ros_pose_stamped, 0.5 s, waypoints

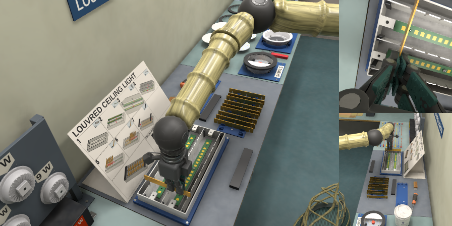R 718 294 85, 1 0 -100, -12 -99 0, 1. Camera 515 742 812, 31 -69 -66, -94 -34 -8
pose: {position: {x: 0.7181, y: 0.2940, z: 0.0847}, orientation: {x: -0.998, y: 0.060, z: -0.003, w: 0.000}}
gripper: {position: 0.0009}

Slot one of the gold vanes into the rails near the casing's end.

pose: {position: {x: 0.7177, y: 0.2946, z: 0.0629}, orientation: {x: -0.998, y: 0.060, z: -0.003, w: 0.000}}
gripper: {position: 0.0000}
